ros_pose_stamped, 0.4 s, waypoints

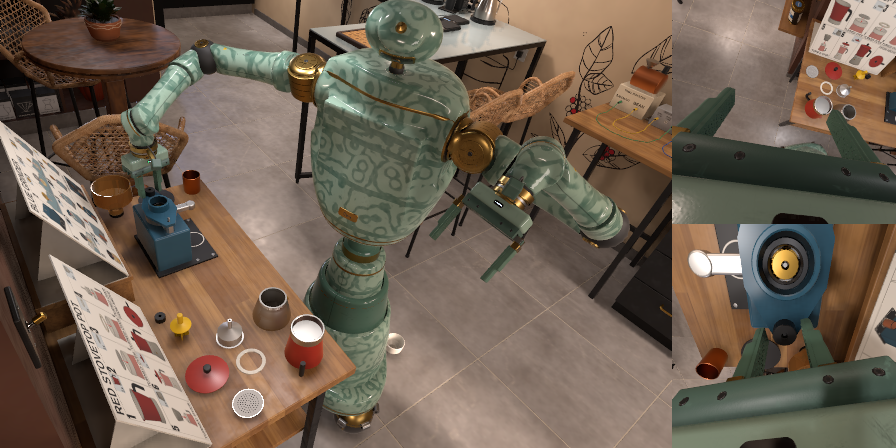R 388 -499 178, 0 1 -100, 99 -11 0, 40. L 378 343 463, 62 -22 -75, -29 -96 4, 110. Base. Camera 1052 426 1005, -69 -35 -63, -54 83 14
right_pose: {position: {x: 0.3882, y: -0.4995, z: 0.1782}, orientation: {x: -0.745, y: -0.667, z: -0.004, w: 0.002}}
right_gripper: {position: 0.0400}
left_pose: {position: {x: 0.3776, y: 0.3426, z: 0.4634}, orientation: {x: 0.927, y: -0.131, z: 0.344, w: 0.072}}
left_gripper: {position: 0.1100}
base: {forward: 0.0000, left: 0.0000, turn_left: 0.000}

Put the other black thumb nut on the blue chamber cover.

right_pose: {position: {x: 0.3882, y: -0.4987, z: 0.1868}, orientation: {x: -0.743, y: -0.669, z: -0.004, w: 0.002}}
left_pose: {position: {x: 0.3771, y: 0.3429, z: 0.4635}, orientation: {x: 0.927, y: -0.131, z: 0.343, w: 0.072}}
